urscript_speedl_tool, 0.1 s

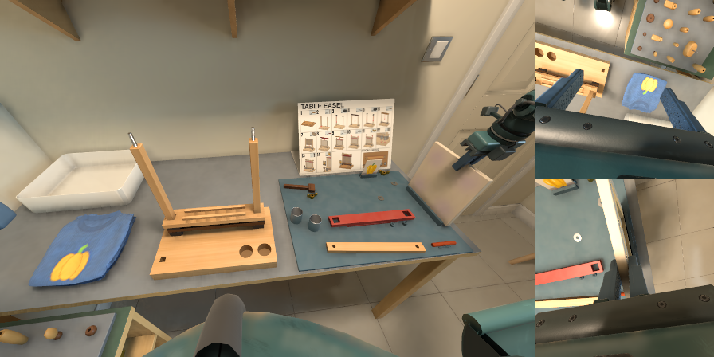R 580 371 481, -3 97 26, 99 0 10, 12. L -341 167 122, 0 100 0, -99 0 -17, 110. Base. Camera 576, 0 66 75, 100 0 0

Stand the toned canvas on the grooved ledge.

speedl(in_tool([0.045, -0.051, -0.169, 0.00, 0.00, 0.00]), a=5) # right
rq_move(238) # right
speedl(in_tool([0.000, 0.000, 0.000, 0.00, 0.00, 0.00]), a=5) # left
rq_move(0) # left
set_base([0.000, 0.000, 0.00])
